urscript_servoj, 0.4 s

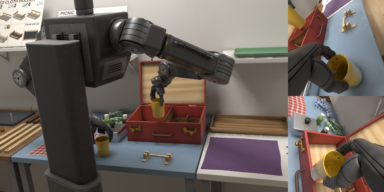R joints 54 42 -84 118 52 -50 12, 398 -28 1002, -1 0 -100, 40 92 -1, 55, tips 13 8 104, 20 76 106, 5 76 105, -9 35 47, -18 35 43. L joints -8 59 -77 130 -29 -46 58, 156 121 873, 0 0 -100, -75 66 0, 56, tips 13 -7 104, 20 -76 105, 5 -75 105, -9 -36 47, -18 -35 42. Torso joints 894. Base. Camera -725 -876 1468, 74 61 -29, 61 -78 -8
servoj([0.9485, 0.7357, -1.4594, 2.0571, 0.9032, -0.8780, 0.2033]) # right
rq_move(80) # right
set_thumb([0.013, 0.008, 0.104]) # right
set_index([0.020, 0.076, 0.106]) # right
set_middle([0.005, 0.076, 0.105]) # right
set_ring([-0.009, 0.035, 0.047]) # right
set_little([-0.018, 0.035, 0.043]) # right
servoj([-0.1412, 1.0278, -1.3355, 2.2709, -0.5109, -0.8007, 1.0165]) # left
rq_move(79) # left
set_thumb([0.013, -0.007, 0.104]) # left
set_index([0.020, -0.076, 0.105]) # left
set_middle([0.005, -0.075, 0.105]) # left
set_ring([-0.009, -0.036, 0.047]) # left
set_little([-0.018, -0.035, 0.042]) # left
set_torso([0.894])
set_base([0.000, 0.000, 0.0000])

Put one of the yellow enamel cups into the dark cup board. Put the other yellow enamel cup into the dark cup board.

servoj([1.0531, 0.7103, -1.4491, 1.7564, 1.2068, -0.7823, -0.1062]) # right
rq_move(127) # right
set_thumb([0.013, 0.023, 0.104]) # right
set_index([0.019, 0.068, 0.106]) # right
set_middle([0.005, 0.068, 0.104]) # right
servoj([-0.1417, 1.0275, -1.3355, 2.2699, -0.5119, -0.8000, 1.0172]) # left
rq_move(126) # left
set_thumb([0.013, -0.023, 0.103]) # left
set_index([0.019, -0.068, 0.105]) # left
set_middle([0.005, -0.068, 0.104]) # left
set_base([0.000, 0.000, -0.0005])
